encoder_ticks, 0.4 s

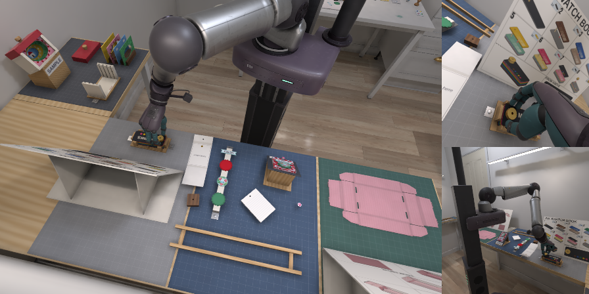R joints 16 85 -43 109 -50 -73 31, 358 -264 912, 0 -1 -100, 100 10 0, 30, tips 15 24 124, 24 69 126, 7 69 126, -10 41 60, -21 39 55. Torso joints 927. Base. Camera 712 165 1644, -50 -24 -83, -49 87 4
2232,3016,1563,3284,1481,1219,2402,30,15,24,124,24,69,126,7,69,126,-10,41,60,-21,39,55,927,0,0,2048

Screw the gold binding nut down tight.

2244,3071,1476,3149,1256,1081,2271,22,15,30,124,24,62,126,7,62,126,-10,40,66,-22,39,60,927,0,0,2048
